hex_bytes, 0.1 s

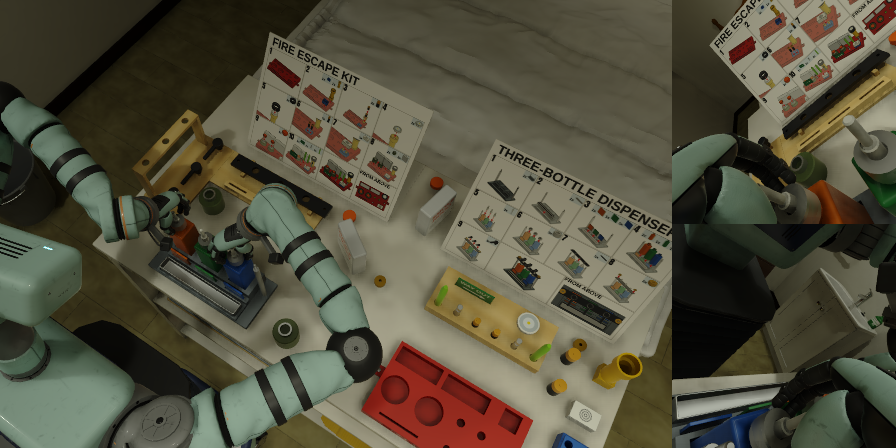R -206 1035 451, 0 100 0, -100 0 -5, 37, tips 13 15 105, 20 64 105, 6 64 105. L -332 1033 533, 0 100 0, -34 0 -94, 37, tips 13 -14 104, 20 -64 105, 5 -64 105. Base. Camera 1192, 0 89 45, 100 0 0

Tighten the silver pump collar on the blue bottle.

80080080080080080096A8018328008047E38008007D980180080080080080080094E7FE7D08007FF82B800800827801800800800
